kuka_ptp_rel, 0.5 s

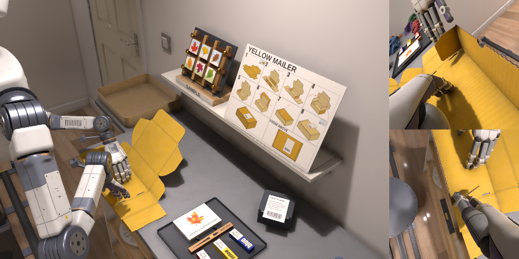R joints -11 42 -35 132 23 -87 14, 237 -192 903, -39 -28 -88, 71 51 -48, 27, tips 56 104 74, 25 142 98, 4 150 107, -18 144 98, -40 123 85. L joints 12 19 -40 91 56 -69 -65, 383 23 835, 1 -3 -100, 11 99 -3, 96, tips 15 11 123, 21 -105 124, 4 -106 125, -13 -107 121, -28 -105 102. Torso joints 870. Base. Camera -53 -1118 1899, 49 65 -58, 79 -61 -1

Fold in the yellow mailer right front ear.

R: PTP_REL {A1 -0.73, A2 -7.50, A3 -3.33, A4 -0.42, A5 -7.88, A6 -5.22, A7 8.53}
R: GRIP(28.7)
R: SET_index({index_x 0.7, index_y 0.9, index_z -0.9})
L: PTP_REL {A1 0.17, A2 -0.21, A3 -0.09, A4 -0.29, A5 -0.10, A6 -0.04, A7 0.06}
L: GRIP(85.9)
L: SET_thumb({thumb_x 1.0, thumb_y 0.4, thumb_z -0.8})
L: SET_middle({middle_x -1.4, middle_y -1.2, middle_z 0.5})
